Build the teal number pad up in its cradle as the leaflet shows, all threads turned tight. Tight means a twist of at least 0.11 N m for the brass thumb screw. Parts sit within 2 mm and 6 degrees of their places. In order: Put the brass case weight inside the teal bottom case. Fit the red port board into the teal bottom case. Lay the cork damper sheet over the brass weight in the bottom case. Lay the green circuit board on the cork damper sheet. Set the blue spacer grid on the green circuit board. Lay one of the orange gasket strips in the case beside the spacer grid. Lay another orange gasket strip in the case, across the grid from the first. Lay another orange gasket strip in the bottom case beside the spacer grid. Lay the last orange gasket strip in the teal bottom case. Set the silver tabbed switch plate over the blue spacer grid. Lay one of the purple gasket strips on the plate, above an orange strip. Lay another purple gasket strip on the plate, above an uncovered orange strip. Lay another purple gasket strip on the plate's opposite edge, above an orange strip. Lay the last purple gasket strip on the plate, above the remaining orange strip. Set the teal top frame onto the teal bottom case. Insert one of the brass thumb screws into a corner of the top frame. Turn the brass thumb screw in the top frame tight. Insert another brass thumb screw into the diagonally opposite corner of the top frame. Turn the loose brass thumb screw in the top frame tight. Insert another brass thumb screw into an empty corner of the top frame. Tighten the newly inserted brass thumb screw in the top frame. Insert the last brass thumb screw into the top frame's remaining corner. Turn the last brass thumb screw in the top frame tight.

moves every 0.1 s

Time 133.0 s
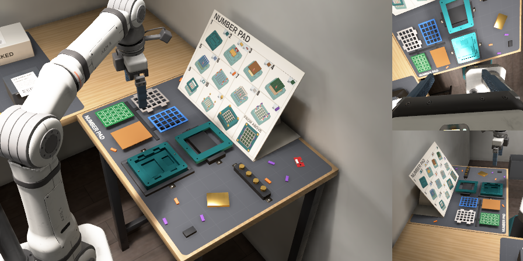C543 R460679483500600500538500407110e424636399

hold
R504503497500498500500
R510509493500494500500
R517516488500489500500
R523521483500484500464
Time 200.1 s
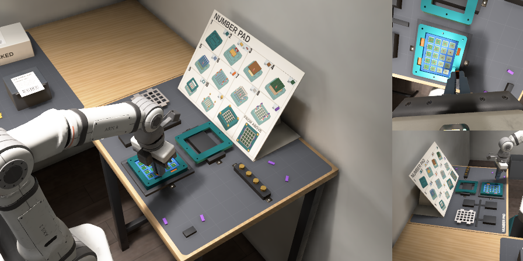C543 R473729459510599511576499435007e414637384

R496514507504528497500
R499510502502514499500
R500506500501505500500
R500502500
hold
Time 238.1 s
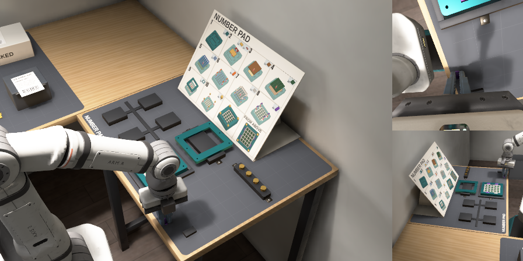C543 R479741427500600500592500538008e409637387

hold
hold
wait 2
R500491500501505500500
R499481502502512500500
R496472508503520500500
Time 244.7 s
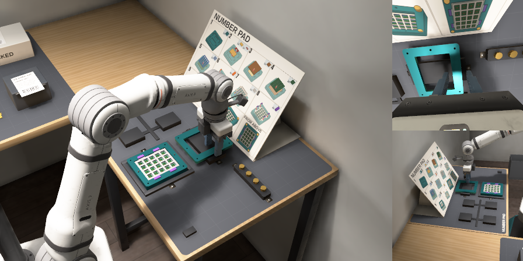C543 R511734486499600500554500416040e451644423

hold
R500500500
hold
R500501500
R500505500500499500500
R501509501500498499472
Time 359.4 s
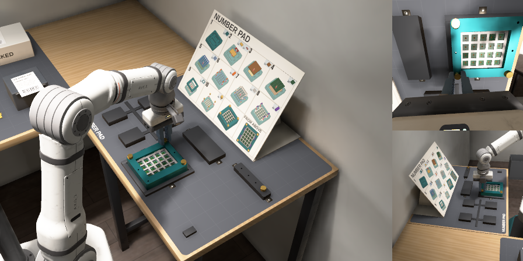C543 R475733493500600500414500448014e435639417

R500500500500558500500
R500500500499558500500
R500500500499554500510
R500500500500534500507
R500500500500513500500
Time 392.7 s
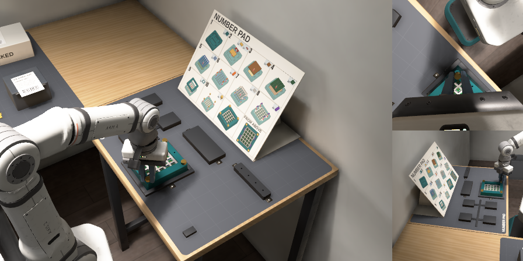C543 R466733456500600500402500520014e416636387

R500500499500535500507
hold
R501500500
R501500501499496500500
R500500500500477500500
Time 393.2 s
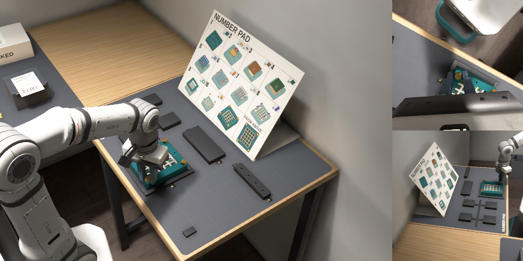C543 R466733456500600500406500535021e416636387

R499500500500456500500
R500500500500444500500
R500500501500442500500
R500500500500442500500
R500499499500442501500
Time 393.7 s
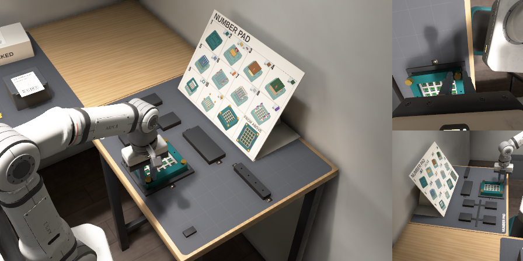C543 R466733455500600500420500440021e416636387

R500500500500443501500
R500500500500443500500
R500500500500442500500
R500499500500442501500
R500500500500442501500
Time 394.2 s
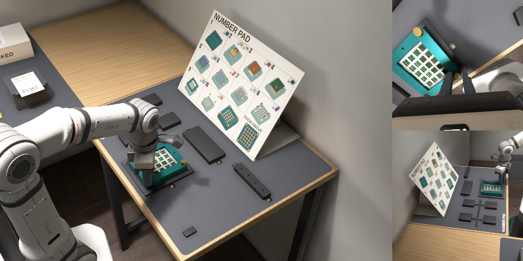C543 R466733456500600500512500401021e416636387

R500500500500443500500
R500500500500443500500
R500500500500442500500
R500500500500442501500
R500500500500442501500
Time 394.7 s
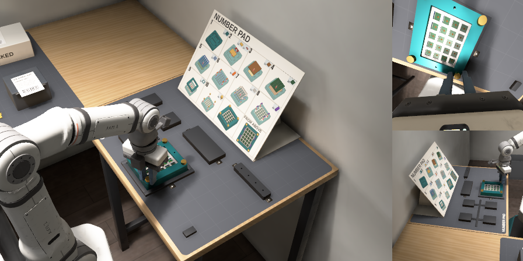C543 R466733455500600500592500461021e416636387

R500500500500442500500
R500500500500443500500
R500499500500443500500
R500500500500442500500
R500500500500442500500
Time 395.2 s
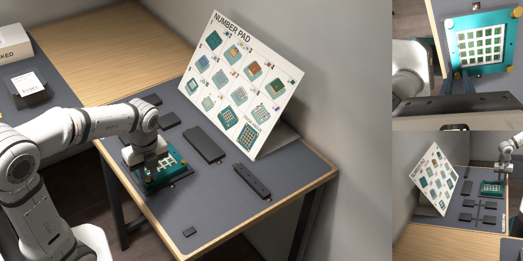C543 R466733455500600500580500560021e416636387

R500500500500442501500
R500500500500442501500
R500500500500443500500
R500499500501443500500
R500499500500442500500
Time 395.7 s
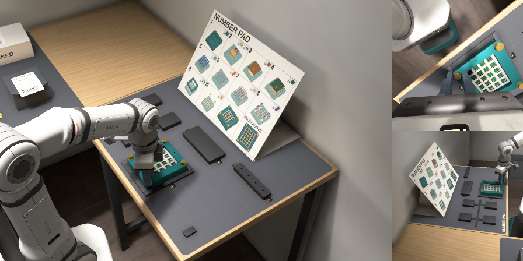C543 R466733456500600500488500599021e416636387

R500500500500442500500
R500500500500446501500
R500500500500466501500
R500500500500487500500
hold
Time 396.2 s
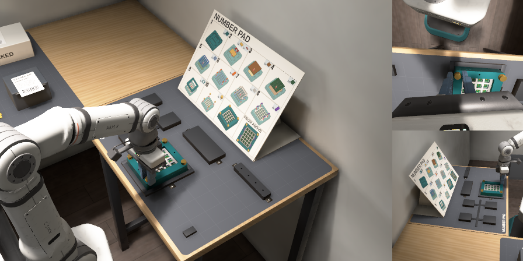C543 R466733456500600500432500574021e416636387

R500500500500500500486
hold
hold
hold
hold
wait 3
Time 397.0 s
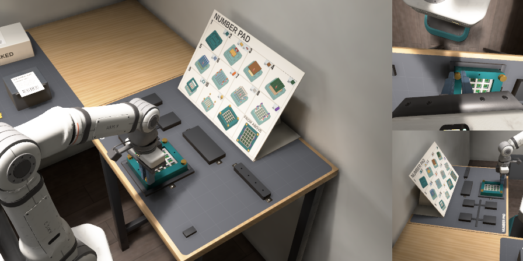C543 R466733456500600500432500574014e416636387

R500499499500523500500
R500499499500547500500
R500500499500557499500
R500500499500558499500
R500500499500558500500
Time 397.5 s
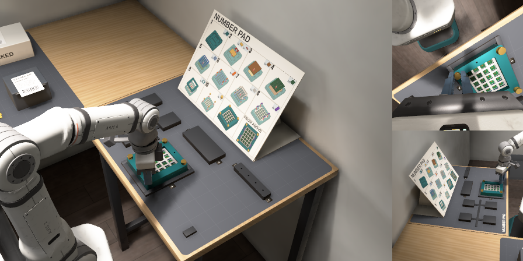C543 R466733456500600500500500600014e416636387

R500500499500558500500
R500500499500558500500
R500500499499558500500
R500500499499558500500
R500500499499558500500
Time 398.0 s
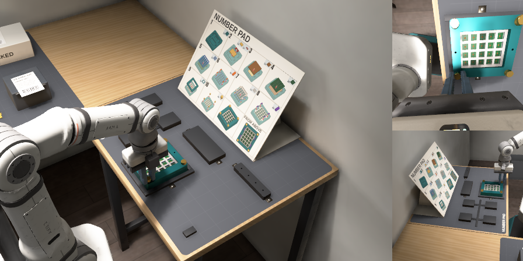C543 R466733456500600500586500550014e416636387

R500500499500558500500
R500500499499558500500
R500500499499558500500
R500500499499558500500
R500500499500558499500
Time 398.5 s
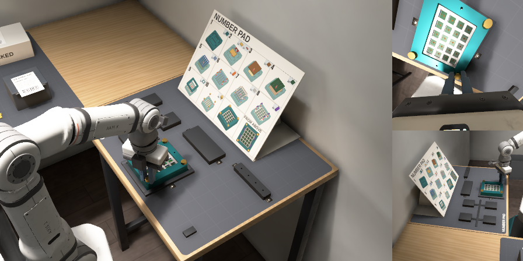C543 R466733456500600500591500459014e416636387

R500500499500558499500
R500500499499557500500
R500500499499557500500
R500500499500558500500
R500500499500558500500
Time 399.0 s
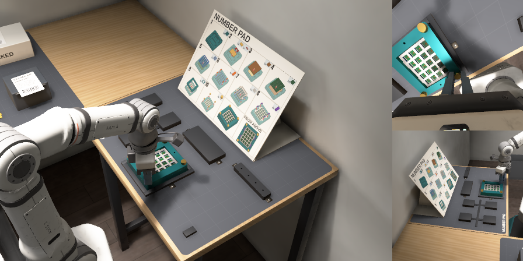C543 R466733456500600500500500400014e416636387

R500500499500558500500
R500500499500558500500
R500500499499558500500
R500500499499557500500
R500500499499557500500
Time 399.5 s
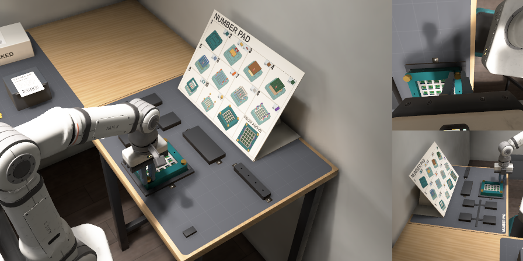C543 R466733456500600500414500450014e416636387

R500500499500558499500
R500500499499558499500
R500500499499554500510
R500500499500534500507
R500500499500513500500
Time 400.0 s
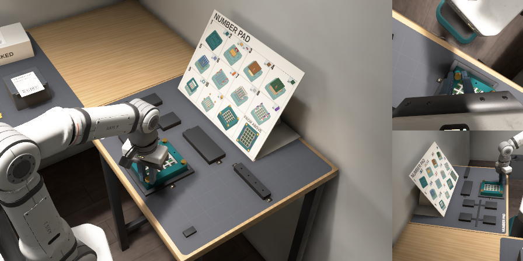C543 R466733455500600500407500538023e416636387

hold
R501499501500496500500
R500499500500477500500
R500500500500456500500
R500500500500445500500
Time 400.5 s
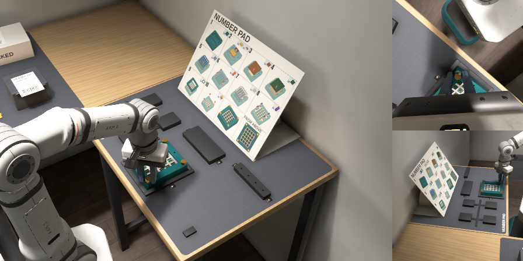C543 R466733455500600500400500509021e416636387

R500500500500442500500
R500500500500442500500
R500500500500442500500
R500500500500443501500
R500500500500443501500
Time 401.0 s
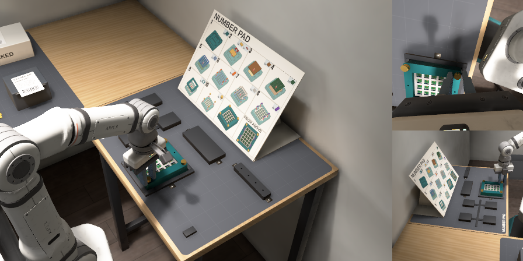C543 R466733455500600500442500418021e416636387

R500500500500442500500
R500499500500442500500
R500499500500442500500
R500500500500443501500
R500500500500443501500
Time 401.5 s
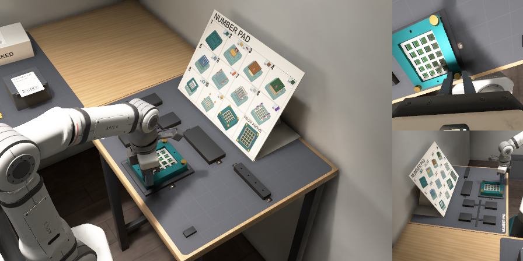C543 R466733456500600500532500405021e416636387

R500500500500442500500
R500500500500442500500
R500500500500442500500
R501500500500443500500
R500500500500443500500
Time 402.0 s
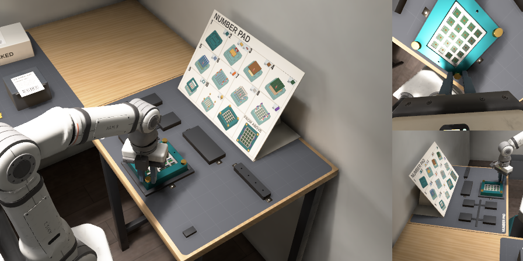C543 R466733456500600500598500481021e416636387

R500500500500442500500
R500500500500442500500
R500500500500442501500
R500499500500443501500
R500500500500443500500
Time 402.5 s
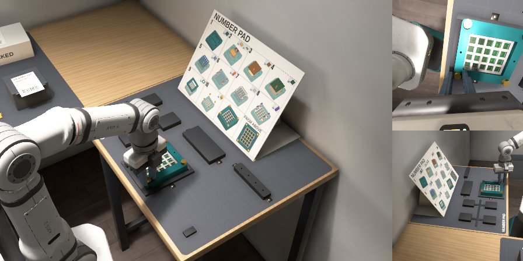C543 R466733456500600500558500582021e416636387

R500500500500442500500
R500500500500442500500
R500500500500443500500
R500500500500443500500
R500499500500446501500
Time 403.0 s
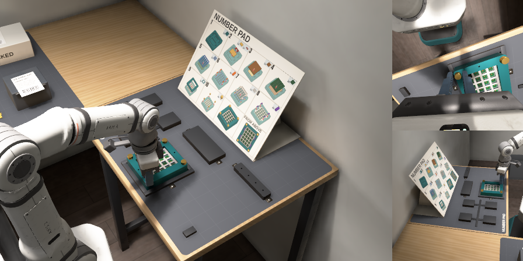C543 R466733456500600500459501591021e416636387

R500499500500465501500
hold
R500500500500498500500
R500500500500500500486
hold
hold
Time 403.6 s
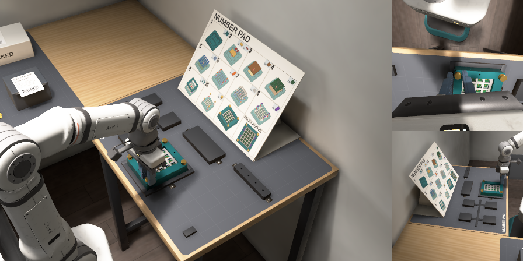C543 R466733456500600500433500574021e416636387

hold
hold
hold
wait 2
R500500499500523500500
R500500499500547499500
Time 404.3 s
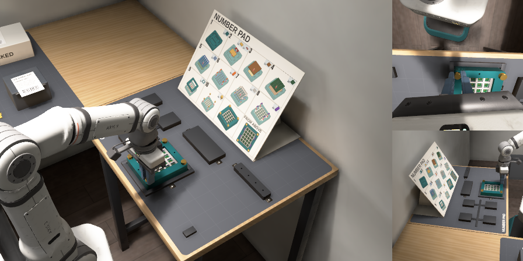C543 R466733456500600500442500581014e416636387

R500500499500557499500
R500500499500558500500
R500500499500558500500
R500500499500558500500
R500500499499558500500
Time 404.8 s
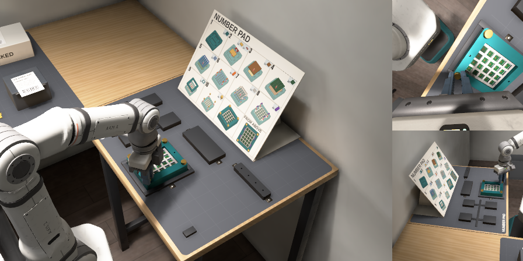C543 R466733456500600500540500591014e416636387

R500500499499558500500
R500500499499558500500
R500500499499558500500
R500500499499558500500
R500500499499558499500
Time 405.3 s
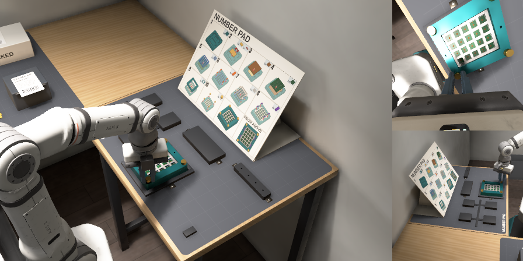C543 R466733456500600500599500511014e416636387

R500500499500559499500
R500500499500559500500
R500500499500558500500
R500500499499558500500
R500500499500558500500
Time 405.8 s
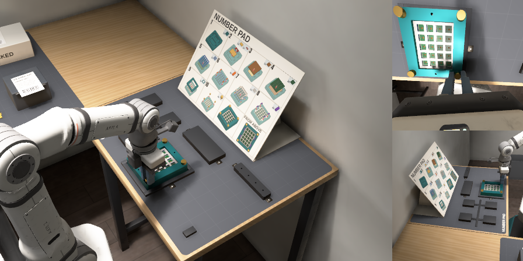C543 R466733456500600500559500419014e416636387

R500500499500558500500
R500500499500558500500
R500500499499558500500
R500500499499558500500
R500500499500558500500
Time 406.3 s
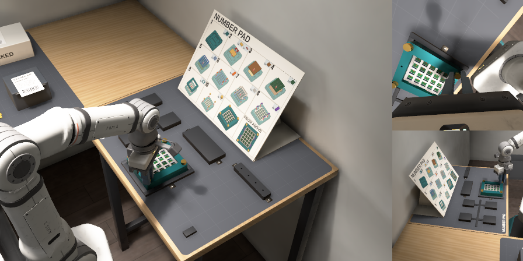C543 R466733456500600500459500409014e416636387

R500500499500558500500
R500500499499558500500
R500500499499558500500
R500500499499558500500
R500500499500558499500
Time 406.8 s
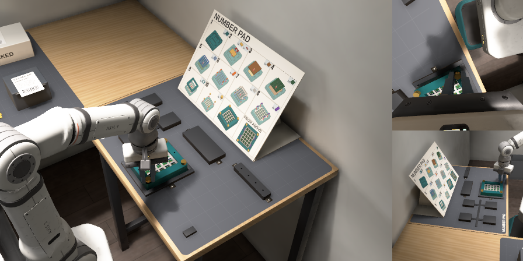C543 R466733456500600500401500489014e416636387

R500500499500554499510
R500500499499535500507
R500500499499514500500
hold
R500500500500496500500
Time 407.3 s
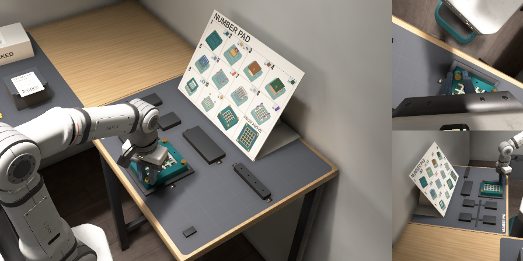C543 R466733455500600500409500541021e416636387

R500500500500476500500
R500500501500456500500
R500500500500445500500
R501500500500443501500
R500500500500442501500
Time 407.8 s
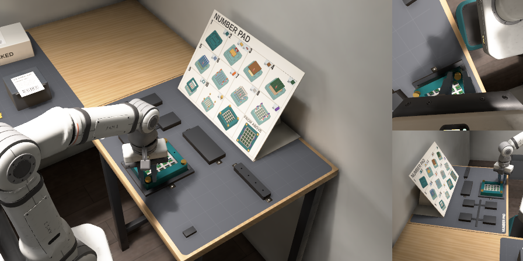C543 R466733455500600500405500468021e416636387

R500500500500442500500
R500499500501442500500
R500499500500442501500
R500500500500443501500
R500500500500443500500
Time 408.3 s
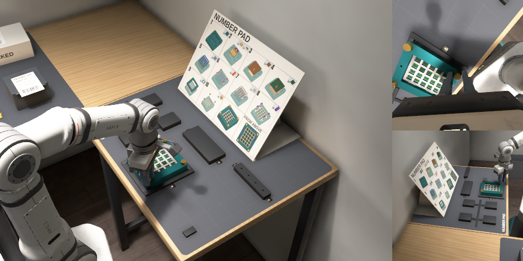C543 R466733456500600500480500402021e416636387

R500500500500442500500
R500500500500442500500
R500500500500442501500
R500500500500442501500
R500500500500443500500
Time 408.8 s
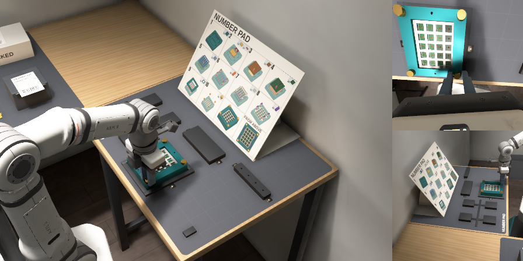C543 R466733455500600500575500434021e416636387

R500500500500443500500
R500499500500442500500
R500500500500442500500
R500500500500442500500
R500500500500443500500
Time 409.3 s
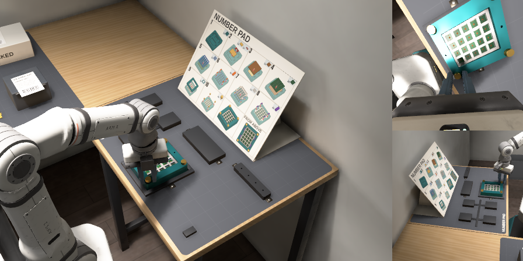C543 R466733455500600500595500532021e416636387

R500500500500443501500
R500500500500442501500
R500500500500442500500
R500500500500442500500
R500499500500443500500
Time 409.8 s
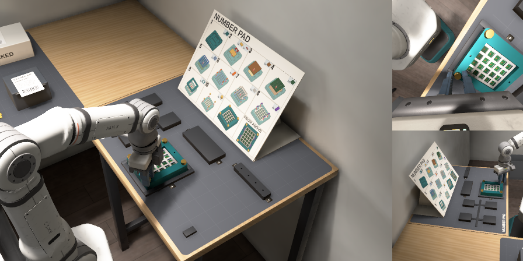C543 R466733455500600500520500598021e416636387

R500499500500443500500
R500500500501442501500
R500500500500446501500
R501500500500466500500
R500500500500487500500
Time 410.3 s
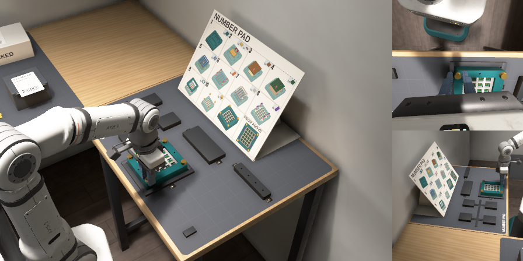C543 R466733456500600500435500576021e416636387

hold
R500500500500500500486
hold
hold
hold
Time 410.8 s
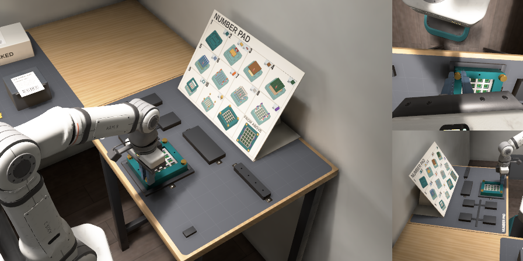C543 R466733456500600500433500574015e416636387

hold
hold
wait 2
R500500499500523500500
R500500499500547500500
R500500499500557500500
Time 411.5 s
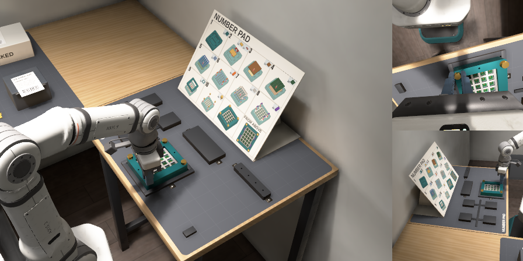C543 R466733456500600500469500595014e416636387

R501500499500558499500
R501500499500558499500
R501500499499558500500
R500500499499558500500
R500500499499559499500
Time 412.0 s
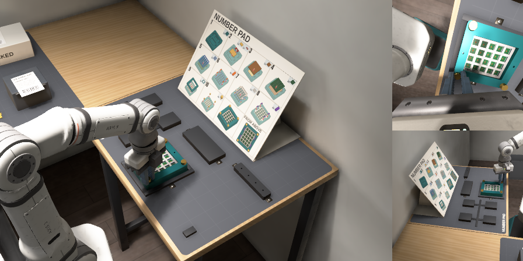C543 R466733456500600500558500581014e416636387

R500500499500559499500
R500500499500558500500
R500500499500558500500
R500500499499558500500
R500500499499558500500
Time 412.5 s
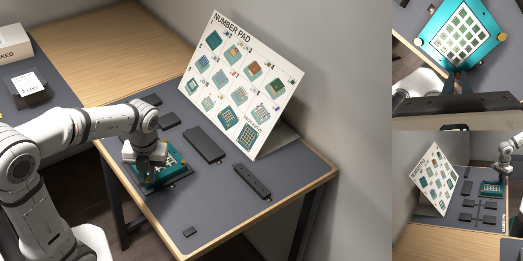C543 R466733456500600500598500479014e416636387

R500500499500558500500
R500500499500558500500
R500500499500556500500
R500500499499546500500
R500500499499535500500
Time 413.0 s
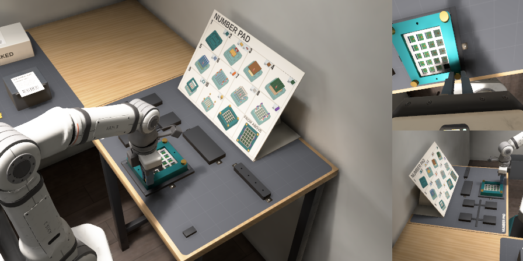C543 R466733456500600500542500409014e416636387

R500500499500529500500
R500500499500528500500
R500500499500528500500
R500500499500528500500
R500500499499528500500
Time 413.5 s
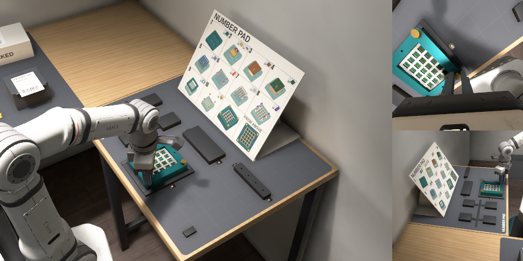C543 R466733456500600500492500400014e416636387

R500500499499528500500
R500500499500527500500
R500500499500527500500
R500500499500528500500
R500500499499528500500
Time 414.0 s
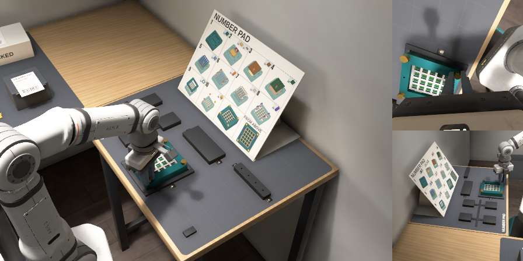C543 R466733456500600500449500414014e416636387

R500500499499527500500
R500500499499526500500
R500500499500521500500
R500500500500495500500
hold
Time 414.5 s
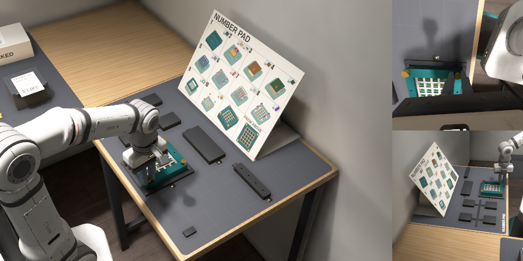C543 R466733456500600500426500433014e416636387

hold
hold
hold
R500500500500516500500
R500500500500533500500
R500500500500542500500
